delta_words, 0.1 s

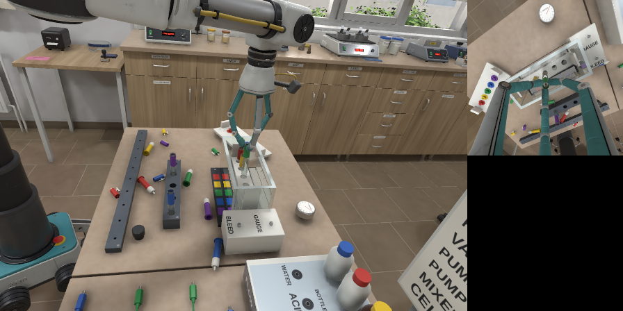R 73 357 591, 0 100 0, -78 0 -62, 10, tips 0 -10 199, 11 7 199, -10 6 199. Base. Camera 526, 6 55 83, 100 -10 0

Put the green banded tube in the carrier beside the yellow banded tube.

R left 2 down 4 near 2 close 10t500507498i485494494m515493494 B500500500
